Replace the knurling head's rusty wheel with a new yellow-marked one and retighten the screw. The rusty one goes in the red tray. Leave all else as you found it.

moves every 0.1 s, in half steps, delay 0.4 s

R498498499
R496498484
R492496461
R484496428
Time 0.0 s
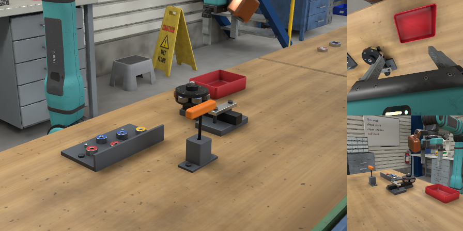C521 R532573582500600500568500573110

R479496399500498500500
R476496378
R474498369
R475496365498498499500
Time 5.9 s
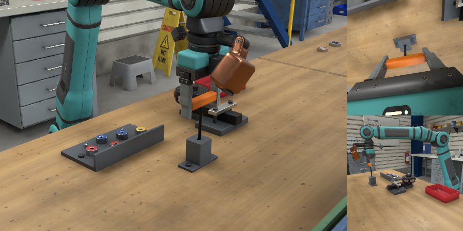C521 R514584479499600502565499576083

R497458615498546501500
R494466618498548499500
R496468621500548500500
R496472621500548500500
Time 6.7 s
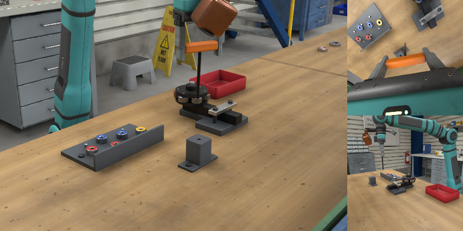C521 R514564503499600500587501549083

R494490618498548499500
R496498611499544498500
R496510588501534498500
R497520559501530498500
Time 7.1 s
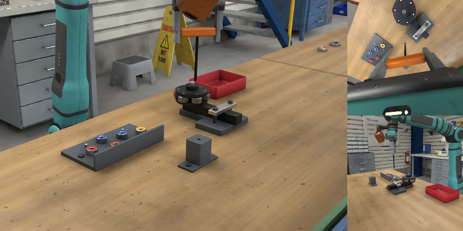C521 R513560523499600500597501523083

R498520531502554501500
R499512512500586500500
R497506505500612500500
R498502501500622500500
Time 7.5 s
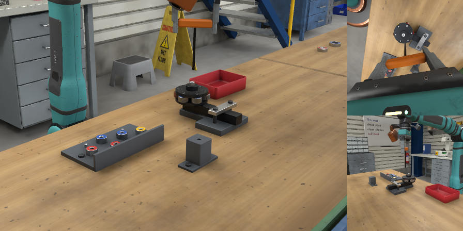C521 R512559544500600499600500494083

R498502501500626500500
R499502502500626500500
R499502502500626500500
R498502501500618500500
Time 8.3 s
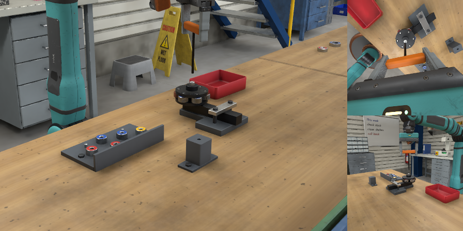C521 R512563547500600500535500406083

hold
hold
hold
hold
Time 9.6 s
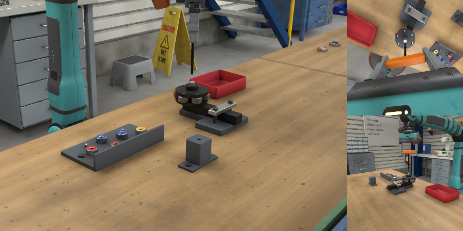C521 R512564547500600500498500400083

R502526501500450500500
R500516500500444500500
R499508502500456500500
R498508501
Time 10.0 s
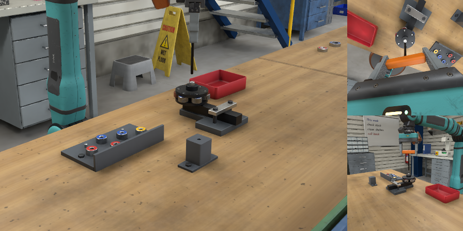C521 R512564547500600500499500400083

R499510502
R498510501
R498506501
hold
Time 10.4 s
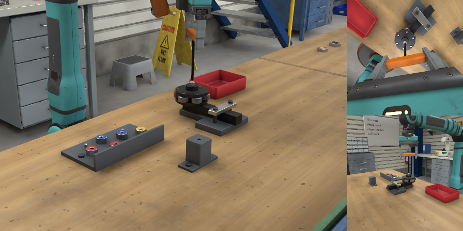C521 R512568547500600500527500404083

hold
R499498502
hold
hold
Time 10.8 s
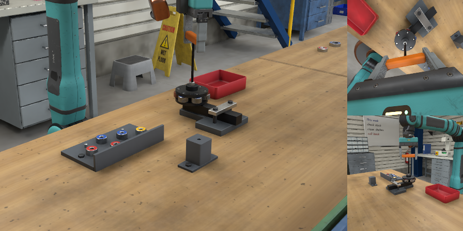C521 R512570547499600500531500405083

R499498502501456498500
R498498501501414498500
R498498501501380498500
R498496501499370498500
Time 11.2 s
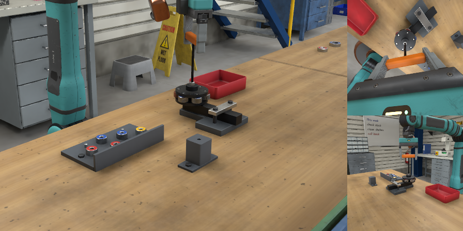C521 R512570547499600500531500405083

R499496502499366498500
R499496502499366498500
R498496501499366498500
R498496501499366498500
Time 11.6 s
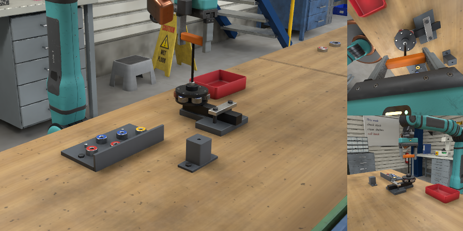C521 R512570547500600500564500423083

R498496501499366498500
R498496501499366498500
R498496501499366498500
R498496499501366498500
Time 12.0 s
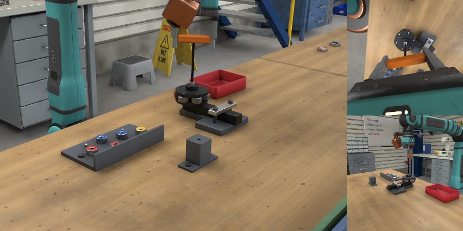C521 R512570547500600500600500500083

R498496499501366498500
R500496500500366500500
R500496500499366498500
R500496500499366498500
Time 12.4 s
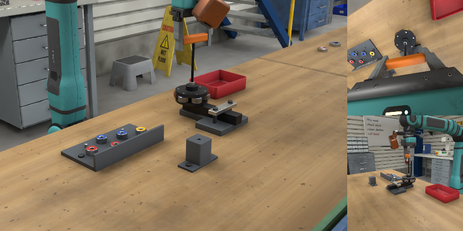C521 R512570547500600500571500570083

R498496499501368498500
R500496500501368498500
R500496500501366498500
R500496500501366498500
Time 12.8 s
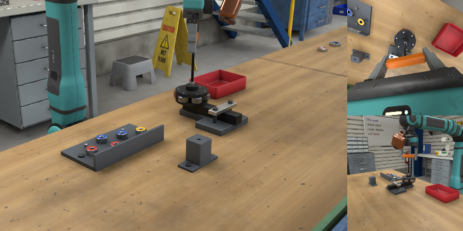C521 R512570547499600500501500600083

R500498500501366498500
R500498500501366498500
R500498500500366500500
R502498501500366500500
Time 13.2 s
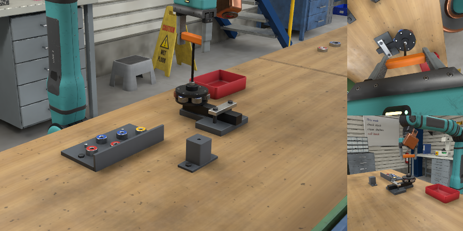C521 R512570547500600500431500572083

R501498502498366499500
R499498502498372499500
R499498502499410498500
R500498500500452500500
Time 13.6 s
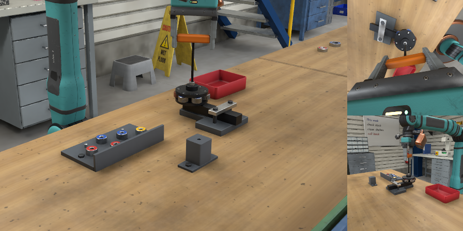C521 R512570547500600500400500503083

hold
hold
hold
R498498501499500498500
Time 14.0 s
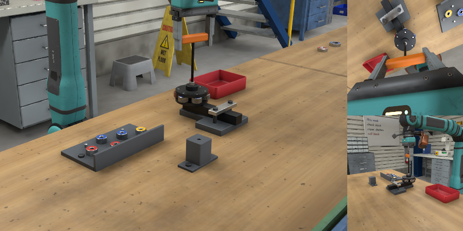C521 R512570547500600500419500441083

hold
hold
R499488502500508500500
R500480500500524500500
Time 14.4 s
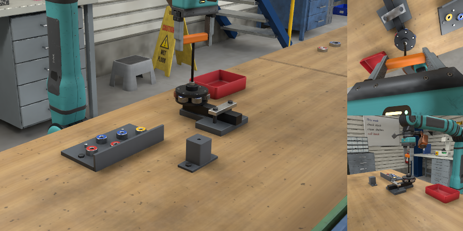C521 R512570547499600500421500438083

R499480502500562500500
R498488501500598500500
R498494501500624500500
R498498501500634500500
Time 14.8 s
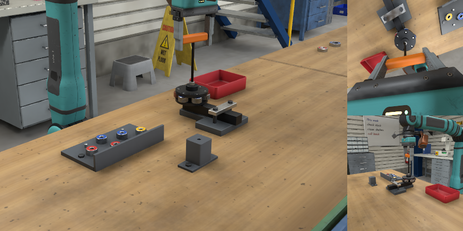C521 R512569547500600500420500440083

R498498501500636500500
R497498503500636500500
R497496503498636499500
R497496503498638499500
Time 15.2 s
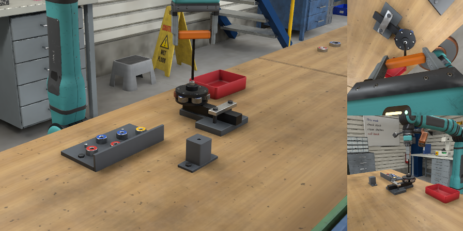C521 R512567547500600500402500481083

R498498501498638499500
R498498501501638498500
R498498501500638500500
R497496503498638499500
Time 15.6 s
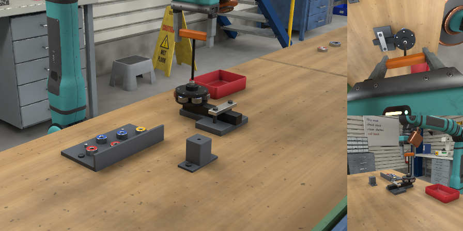C521 R512567547499600501418499557083

R499498504498638499500
R499498504498638499500
R499498502500638500500
R499498502500638500500
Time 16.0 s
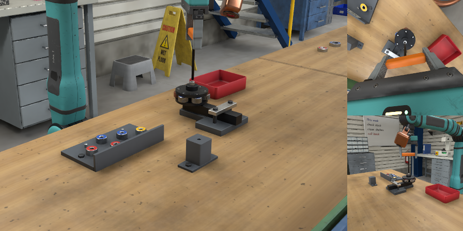C521 R512567547500600501494499600083

R499498502500638500500
R499496502500638500500
R499496502500638500500
R500496500499638502500
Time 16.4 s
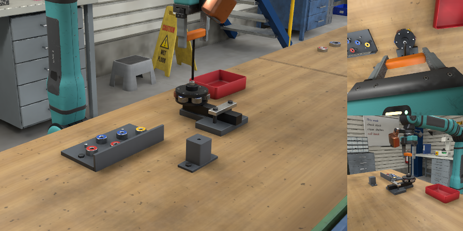C521 R512567547500600500568500574083

R500498500499638502500
R500498500499638502500
R500498500500638500500
R499498502500638500500
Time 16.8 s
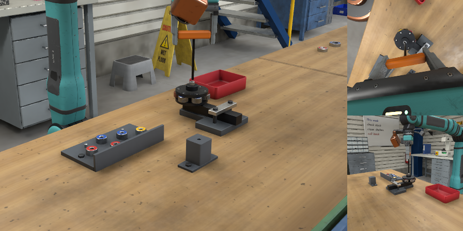C521 R512567547501600500600499502083

R498498499500638500500
R498498501500632500500
R498502499500594500500
R499506502500550500500
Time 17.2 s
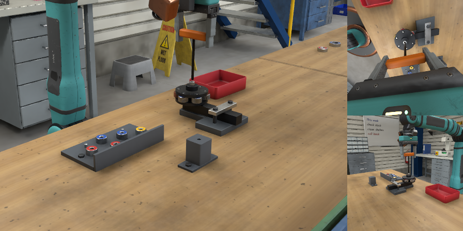C521 R512567547500600500571500430083

R499510502500518500500
R499510502
R498508501
hold
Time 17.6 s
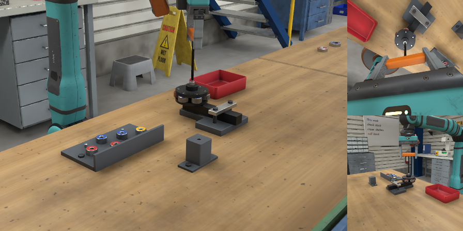C521 R512568547500600500511500401083

hold
hold
R499498502500456500500
R499498502500410500500
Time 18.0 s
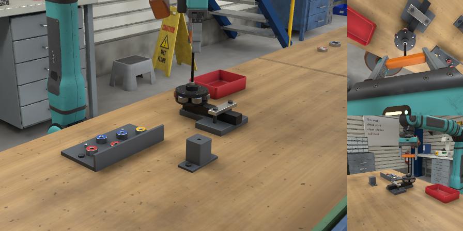C521 R512570547499600500507500400083

R499496502501374498500
R498496501501364498500
R498496501501360498500
R497498503499360498500
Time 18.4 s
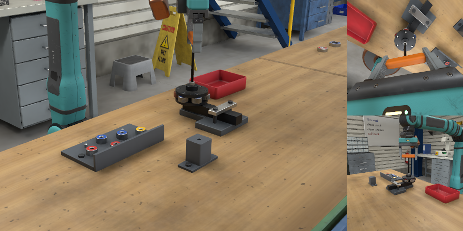C521 R512570547499600500518500402083

R498498501499360498500
R498498501499360498500
R498498501498360499500
R498498501499360498500
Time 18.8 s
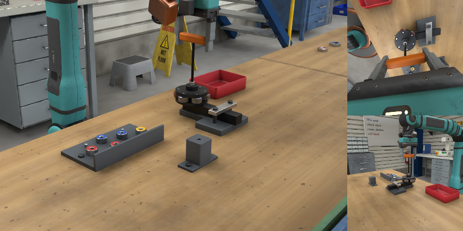C521 R512570547500600501583501444083

R498498501499360498500
R498496499501360498500
R500496500500360500500
R500496500501360498500
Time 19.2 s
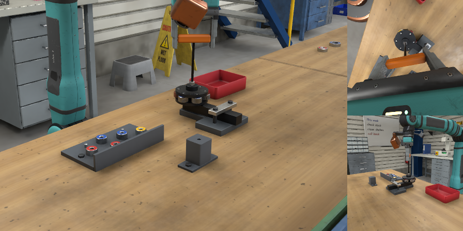C521 R512570547500600500598500522083

R498498499499360498500
R498498499501358498500
R498498499501358498500
R500498500501360498500
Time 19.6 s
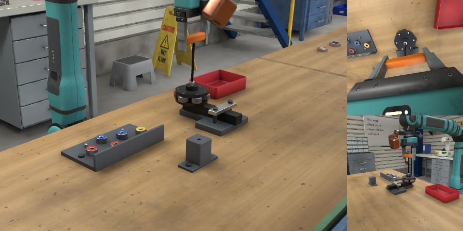C521 R512570547499600500551500586083

R500498500501360498500
R500498500501360498500
R500496500501360498500
R500496500501360498500
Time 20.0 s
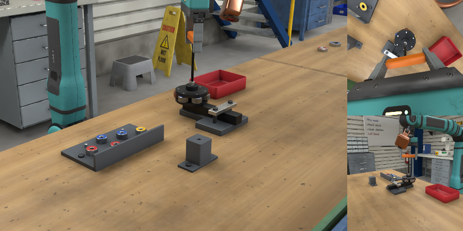C521 R512570547500600500482500598083

R500496500500360500500
R499496502500358500500
R501498502500358500500
R499498502500366500500
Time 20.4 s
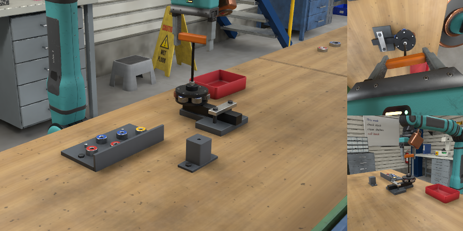C521 R512569547500600500416500554083

R499498502500406500500
R499498502500450500500
R499498502500482500500
hold
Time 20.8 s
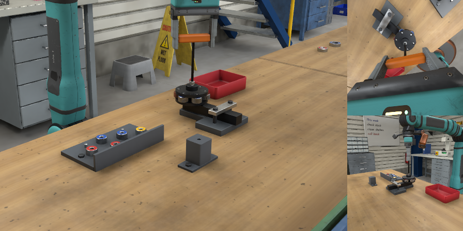C521 R512569547500600500406500466083

hold
hold
R498488501501510498500
R498480501501526498500
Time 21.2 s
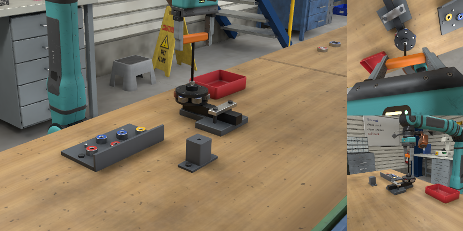C521 R512569547499600500421499438083

R498480501501562498500
R498488501500598500500
R498494501500622500500
R498498501500632500500
R498498501500636500500
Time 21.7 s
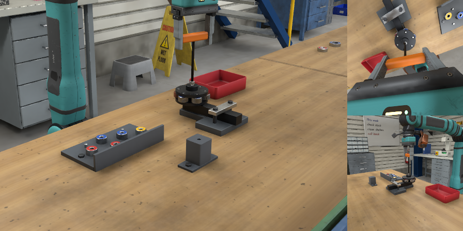C521 R512568547500600500418500442083

R498498501500638500500
R498498501500638500500
R498496501500638500500
R497496503498638499500
